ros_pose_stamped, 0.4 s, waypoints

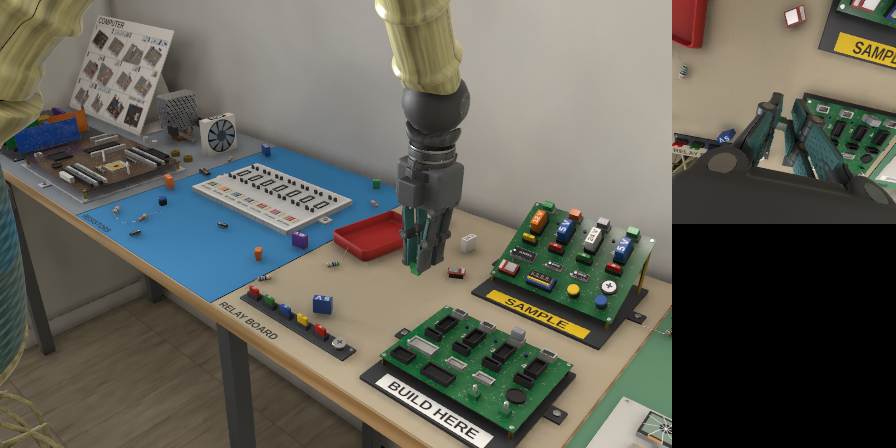R 663 -330 103, 0 1 -100, 4 -100 -1, 15. Base. Camera 55 -838 556, 58 67 -46, 76 -65 0
pose: {position: {x: 0.6634, y: -0.3300, z: 0.1025}, orientation: {x: -1.000, y: -0.019, z: -0.001, w: 0.005}}
gripper: {position: 0.0146}
base: {forward: 0.0000, left: 0.0000, turn_left: 0.000}

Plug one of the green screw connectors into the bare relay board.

pose: {position: {x: 0.6852, y: -0.3936, z: 0.0825}, orientation: {x: -0.999, y: -0.050, z: -0.002, w: 0.000}}
gripper: {position: 0.0079}
base: {forward: 0.0005, left: 0.0000, turn_left: 0.000}
